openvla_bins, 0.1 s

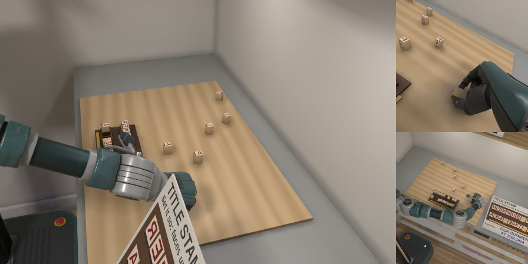R -62 158 838, -17 59 79, 89 -24 38, 7, tips 15 31 124, 16 63 125, 6 43 71, -10 40 63, -21 39 57. Base. Camera 643, 1 -82 -58

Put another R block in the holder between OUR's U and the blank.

128 122 123 128 128 128 0 128 128 128 128 128 128 128 128 127 128 128 127 128 128 128 128 128 128
